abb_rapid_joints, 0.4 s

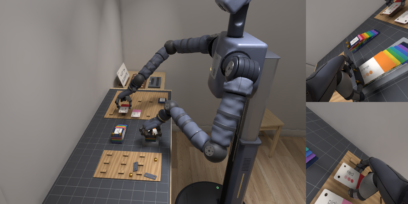R joints 75 41 -111 81 39 -39 76, 626 -253 59, 0 0 -100, 100 -4 0, 55, tips 15 10 124, 24 80 126, 6 80 125, -10 41 60, -22 41 55. L joints 15 24 -52 115 -3 -82 55, 433 74 61, 0 0 -100, -100 4 0, 32, tips 15 -14 111, 15 -79 111, 6 -43 68, -10 -41 60, -22 -41 54. Torso joints 876. Base. Camera 390 1066 802, 3 -88 -47, -100 -3 0
T_ROB_R: MoveAbsJ [75.1,41.3,-111.4,80.9,38.8,-39.0,76.5], vmax, fine, tool0;
T_ROB_R: g_MoveTo 54.8;
T_ROB_R: Set_thumb [15.2,10.2,124.0];
T_ROB_R: Set_index [23.8,80.0,125.7];
T_ROB_R: Set_middle [6.0,80.0,125.1];
T_ROB_R: Set_ring [-9.9,40.7,60.3];
T_ROB_R: Set_little [-21.7,40.6,54.7];
T_ROB_L: MoveAbsJ [14.7,24.3,-52.1,115.2,-3.3,-81.9,54.5], vmax, fine, tool0;
T_ROB_L: g_MoveTo 32.2;
T_ROB_L: Set_thumb [15.2,-14.0,110.7];
T_ROB_L: Set_index [15.3,-79.0,110.7];
T_ROB_L: Set_middle [6.1,-43.4,67.6];
T_ROB_L: Set_ring [-10.3,-41.4,60.0];
T_ROB_L: Set_little [-21.6,-40.7,54.3];
Set_torso [875.6];
Set_base [0.0,0.0,0.0];

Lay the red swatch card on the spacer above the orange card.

T_ROB_R: MoveAbsJ [76.5,41.7,-111.6,84.6,38.0,-41.9,78.5], vmax, fine, tool0;
T_ROB_R: g_MoveTo 40.3;
T_ROB_R: Set_thumb [15.3,15.2,123.8];
T_ROB_R: Set_index [23.7,78.3,125.6];
T_ROB_R: Set_middle [5.9,77.8,125.0];
T_ROB_R: Set_ring [-10.1,40.8,60.5];
T_ROB_R: Set_little [-20.5,40.3,55.1];
T_ROB_L: MoveAbsJ [14.7,24.3,-52.1,115.3,-3.3,-82.0,54.5], vmax, fine, tool0;
T_ROB_L: g_MoveTo 30.3;
T_ROB_L: Set_thumb [15.2,-15.0,110.7];
T_ROB_L: Set_index [15.3,-78.0,110.7];
T_ROB_L: Set_middle [6.1,-43.3,68.3];
T_ROB_L: Set_ring [-10.5,-41.6,59.8];
T_ROB_L: Set_little [-21.2,-40.6,54.2];
